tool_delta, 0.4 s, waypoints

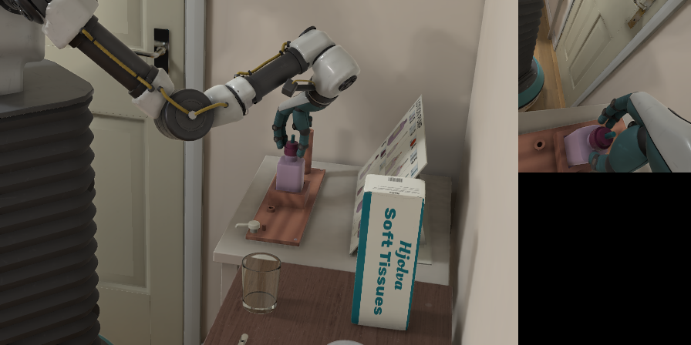R 97 689 1690, -1 100 0, -58 0 81, 42, tips 15 18 124, 24 75 125, 7 76 126, -10 40 66, -21 39 60. Base. Camera 823, 2 41 91, 100 -4 0

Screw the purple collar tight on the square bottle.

R498500501500500500499t500499500i500500500m500500500r500500500l501500499 B500500500
